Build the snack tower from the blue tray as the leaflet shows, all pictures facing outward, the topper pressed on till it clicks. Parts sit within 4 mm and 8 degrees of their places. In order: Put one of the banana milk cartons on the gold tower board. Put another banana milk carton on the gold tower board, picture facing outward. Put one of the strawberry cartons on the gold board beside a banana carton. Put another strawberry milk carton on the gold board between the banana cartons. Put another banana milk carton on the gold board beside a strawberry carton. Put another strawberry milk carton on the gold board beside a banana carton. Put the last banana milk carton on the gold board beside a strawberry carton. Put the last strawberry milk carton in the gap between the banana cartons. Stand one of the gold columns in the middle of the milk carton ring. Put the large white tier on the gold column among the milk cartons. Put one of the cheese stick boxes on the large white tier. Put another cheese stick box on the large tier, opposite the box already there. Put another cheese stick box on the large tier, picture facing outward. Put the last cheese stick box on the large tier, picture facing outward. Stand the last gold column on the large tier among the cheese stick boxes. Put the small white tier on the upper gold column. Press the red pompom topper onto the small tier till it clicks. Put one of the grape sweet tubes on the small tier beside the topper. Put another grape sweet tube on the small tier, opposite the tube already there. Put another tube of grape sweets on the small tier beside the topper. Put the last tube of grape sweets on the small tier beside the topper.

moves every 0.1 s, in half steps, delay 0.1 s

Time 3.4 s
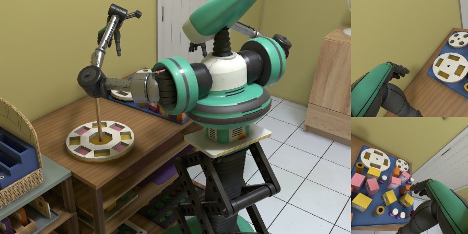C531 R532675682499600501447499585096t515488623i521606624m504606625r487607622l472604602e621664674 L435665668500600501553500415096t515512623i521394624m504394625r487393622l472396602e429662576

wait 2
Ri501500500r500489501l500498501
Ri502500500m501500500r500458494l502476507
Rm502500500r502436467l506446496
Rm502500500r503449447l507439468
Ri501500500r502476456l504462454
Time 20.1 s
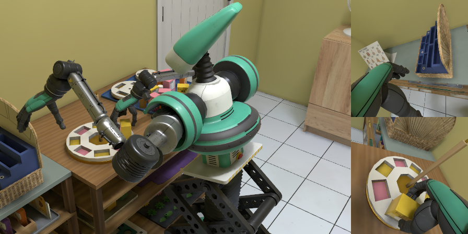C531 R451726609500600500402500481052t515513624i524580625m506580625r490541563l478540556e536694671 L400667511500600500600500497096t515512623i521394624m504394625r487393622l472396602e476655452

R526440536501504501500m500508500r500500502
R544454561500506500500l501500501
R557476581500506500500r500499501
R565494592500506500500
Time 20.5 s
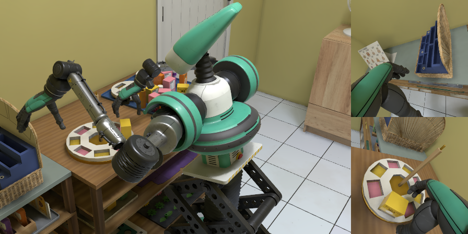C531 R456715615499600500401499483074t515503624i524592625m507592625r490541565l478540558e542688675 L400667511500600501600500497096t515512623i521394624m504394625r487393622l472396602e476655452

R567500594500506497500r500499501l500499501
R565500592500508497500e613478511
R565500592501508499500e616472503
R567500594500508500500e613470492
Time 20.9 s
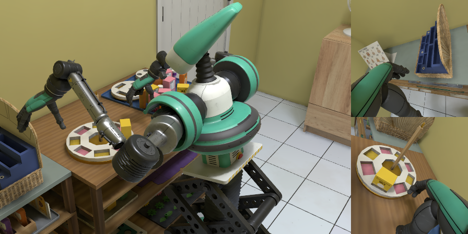C531 R469714635499600500401499488075t515502624i524592625m507592625r490540566l478539559e565685680 L400667511500600501600500497096t515512623i521394624m504394625r487393622l472396602e476655452

R567500594499508499500e609470484
R564500594499508499500e600468477
R564500594501506499500
R564498594501506499500
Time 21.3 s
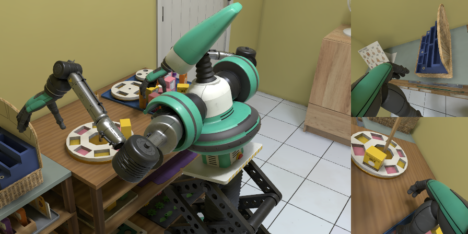C531 R482714654499600500400499494075t515502624i524592625m507592625r490540566l478539560e588679677 L400667511500600501600500497096t515512623i521394624m504394625r487393622l472396602e476655452

R565500592500508500500
R567502594500508500500
R565504595500508500500
R564506594500508500500
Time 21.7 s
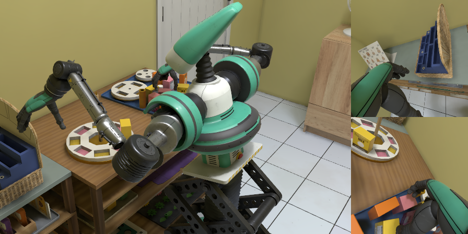C531 R496714673499600500400499499075t515502624i524592625m507592625r490540566l478539560e604672670 L400667511500600501600500497096t515512623i521394624m504394625r487393622l472396602e476655452

R565508592501508499500
R563508589501508499500
R560510584499506499500
R548518568500506500500e509500492
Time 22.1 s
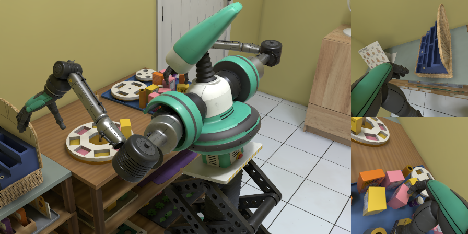C531 R509716693499600501400499504075t515502624i524592625m507592625r490540566l478539560e612666664 L400667511500600501600500497096t515512623i521394624m504394625r487393622l472396602e476655452

R531532545
R516530523501502499500
R507518507
R500504500
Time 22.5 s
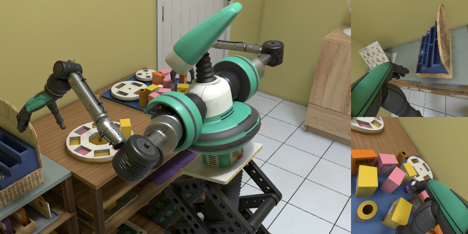C531 R516721703499600500400499507075t515502624i524592625m507592625r490540566l478539560e613667663 L400667511500600500600500497096t515512623i521394624m504394625r487393622l472396602e476655452

hold
R500498500
hold
R500502500
R500516500
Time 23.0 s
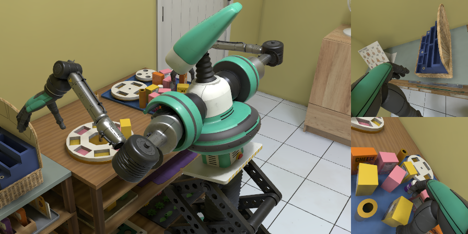C531 R516722703500600501400500507075t515502624i524592625m507592625r490540566l478539560e613667663 L400667511500600500600500497096t515512623i521394624m504394625r487393622l472396602e476655452

R499534501
R500540503
R501534501
R500518500
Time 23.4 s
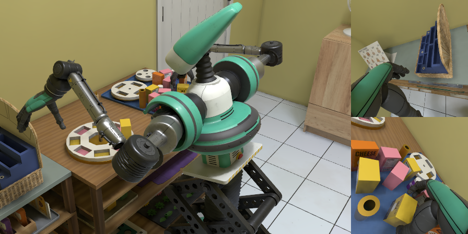C531 R516728704500600500400500507075t515502624i524592625m507592625r490540566l478539560e613667664 L400667511500600500600500497096t515512623i521394624m504394625r487393622l472396602e476655452

hold
hold
R501500499t500503500i500497500m500497500
Rt500509500i500491500m500492500
Rt500512500i500488500m500488500
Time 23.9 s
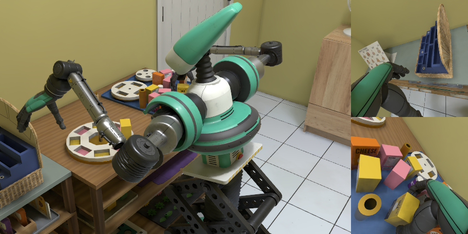C531 R516729704500600501400500507074t515502624i524591625m507591625r490540566l478539560e612667664 L400667511500600501600500497096t515512623i521394624m504394625r487393622l472396602e476655452

Rt500502500i500498500m500496500
Rt500504500i500499500m500499500r500500499l501500499
Rt500511499i500496500m500497499r500500497l501501498
Rt501519498i499491499m500492498l501500497
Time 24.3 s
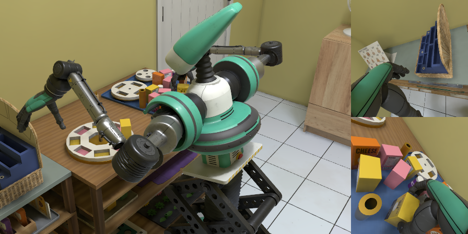C531 R516730703500600501400500507059t515510624i524584625m507584625r490540566l479539559e612667664 L400667511500600500600500497096t515512623i521394624m504394625r487393622l472396602e476655452

Rr500500497l501500497
R500496500t501518498i499490499m499490498r500500497l501500498
R500478500l501500498
R499456499r500500497l500500498
R494432494m500491499l500500498
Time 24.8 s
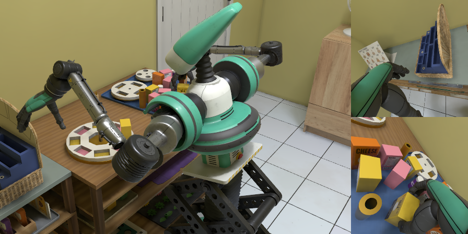C531 R516728703500600500400500507056t515512624i523583625m506583625r490540561l479539555e613667664 L400667511500600500600500497096t515512623i521394624m504394625r487393622l472396602e476655452

R491416484
R482404473499498501500r500501497l500501498
R473404460
R459428440499496501500
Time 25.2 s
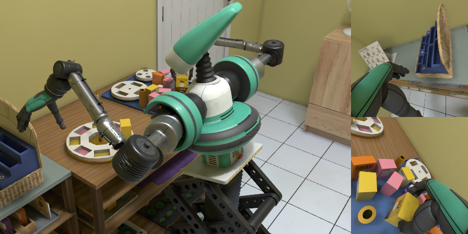C531 R514713700499600500400499507056t515512624i523583625m506583625r490540559l479540553e613666663 L400667511500600500600500497096t515512623i521394624m504394625r487393622l472396602e476655452

R448456419497494503500r500501499l500501499
R443478405497494503500
R442484404497494503500
R443488402497494503500r500501499l500501499
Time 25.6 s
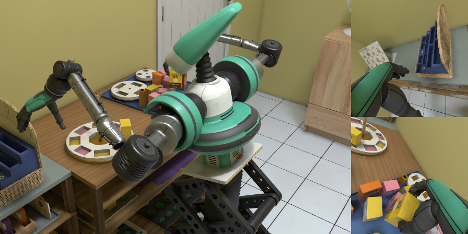C531 R505702685498600499400498504056t515512624i523583625m506583625r490541557l478541552e610667666 L400667511500600500600500497096t515512623i521394624m504394625r487393622l472396602e476655452

R443492402496494501500
R445494401497494503500
R445496401496494504500e440522532
R446496402497494503500
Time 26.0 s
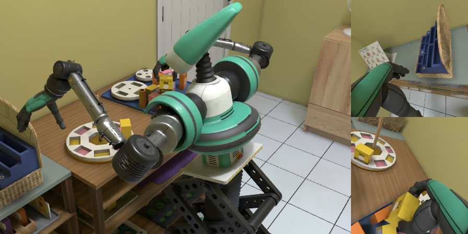C531 R493700665497600497400497499056t515512624i523583625m506583625r490542556l478542551e601672672 L400667511500600500600500497096t515512623i521394624m504394625r487393622l472396602e476655452

R446496402497494503500
R443498402497494503500
R443498402497494503500
R442498404497494503500
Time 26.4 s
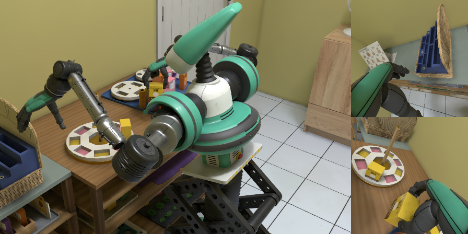C531 R482700644495600495400495495056t515512624i523583625m506583625r490542556l478542551e584677679 L400667511500600500600500497096t515512623i521394624m504394625r487393622l472396602e476655452

R442498404496494501500e389514508
R439496404497494503500e384508500
R437496405497494503500e384506491
R436498406496494504500e386508481
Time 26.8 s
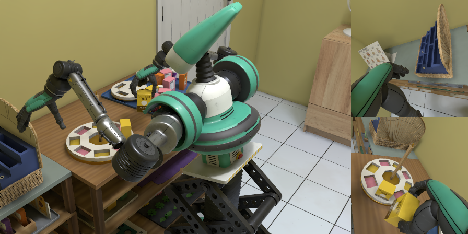C531 R469700624495600492401494491056t515512624i523583625m506583625r490542556l478542551e560681680 L400667511500600500600500497096t515512623i521394624m504394625r487393622l472396602e476655452

R434498411496494504500e390504472
R433498412497494503500e393500463
R430498412497494503500e398498456
R429506416497494503500e409502451
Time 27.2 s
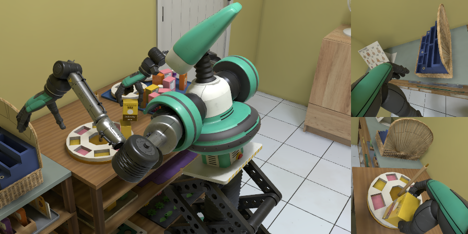C531 R456700605494599490401493487056t515512624i523583625m506583625r490542556l478542551e537682675 L400667511500600500600500497096t515512623i521394624m504394625r487393622l472396602e476655452

R429520422496494504500e421508448
R428540430496496504500e433516450
R434560439497496503500
R442564450497496503500
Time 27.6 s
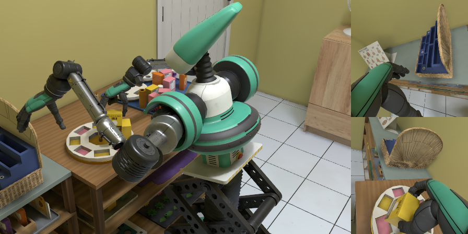C531 R441704588493599488402491483056t515512624i523583625m506583625r490542556l478542551e520683664 L400667511500600500600500497096t515512623i521394624m504394625r487393622l472396602e476655452

R453560462497496503500
R469552477
R485544490
R494526500
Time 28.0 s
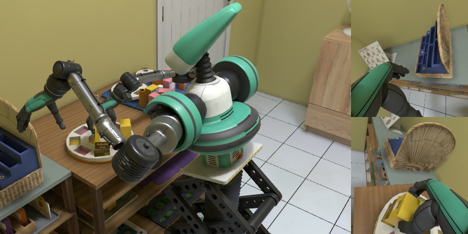C531 R431717579493599486402490481056t515512624i523583625m506583625r490542556l478542551e513689656 L400667511500600500600500497096t515512623i521394624m504394625r487393622l472396602e476655452

hold
hold
hold
R501502499
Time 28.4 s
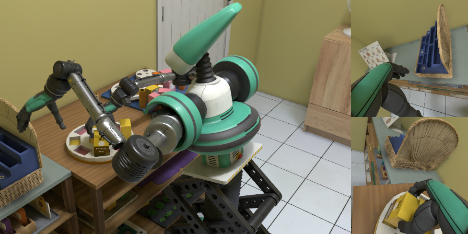C531 R431720579493599486402490481056t515512624i523583625m506583625r490542556l478542551e513691655 L400667511500600500600500497096t515512623i521394624m504394625r487393622l472396602e476655452

R501506499
R501510499
R501510501
R504506504t500518498r499501500
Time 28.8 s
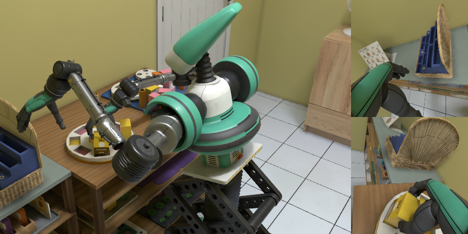C531 R431722579492599486402490481056t515512624i523583625m506583625r490542556l478542551e513691655 L400667511500600501600500497096t515512623i521394624m504394625r487393622l472396602e476655452

R506504506501500499500
R500504497511500495500
R495508486521500491500
R492512480521500491500
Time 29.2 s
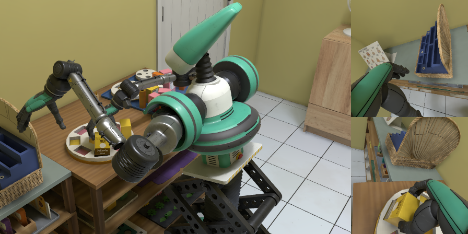C531 R431723580493599487402491481056t515512624i523582625m506583625r490543556l478542551e513691655 L400667511500600500600500497096t515512623i521394624m504394625r487393622l472396602e476655452

R493514484516500493500e474480472
R496510493509500495500
R497506497
R501504499500498500500
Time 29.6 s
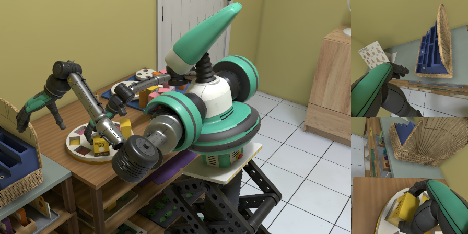C531 R430726577499600500402499480056t515512624i523582625m506583625r489543556l478542551e507687649 L400667510500600501600500497096t515512623i521394624m504394625r487393622l472396602e476655452

hold
hold
hold
R500500500t500509499i500495500m500495499
Rt500501500i500499500m500499500
